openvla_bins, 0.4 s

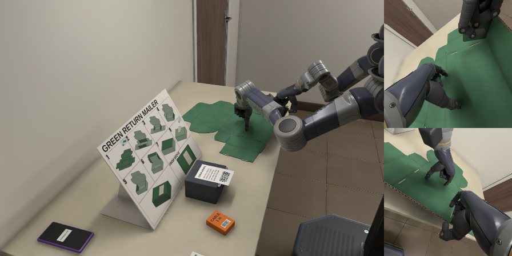R 409 -71 1402, 2 86 52, -88 -23 42, 27, tips 16 18 106, 17 76 108, 6 44 75, -10 41 66, -21 39 60. L 246 -24 1432, 2 86 51, -14 50 -85, 54, tips 19 0 126, 15 -93 126, 6 -43 74, -9 -40 66, -22 -39 59. Base. Camera 742, -2 -86 -51

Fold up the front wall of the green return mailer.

128 153 139 128 130 128 51 128 131 128 128 123 127 128 128 126 128 128 127 128 127 127 91 119 145 130 162 148 132 127 130 127 128 127 127 128 128 128 128 128 128 128 128 128 128 128 128
